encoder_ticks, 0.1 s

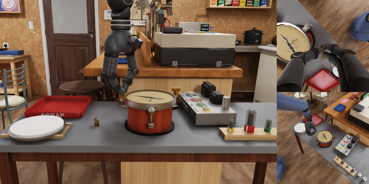R joints 24 130 -60 121 -48 17 -2, 285 -794 183, 1 -1 -100, -18 98 -1, 1, tips 0 -12 176, 15 13 178, -15 10 178. Torso joints 660. Base. Camera -358 -455 369, 82 -51 -27, -53 -85 1
2325,3530,1368,3421,1507,2242,2029,1,0,-12,176,15,13,178,-15,10,178,660,0,0,2048

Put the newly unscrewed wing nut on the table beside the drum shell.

2311,3496,1405,3450,1495,2207,2081,0,0,-4,173,15,8,176,-15,4,176,660,0,0,2048
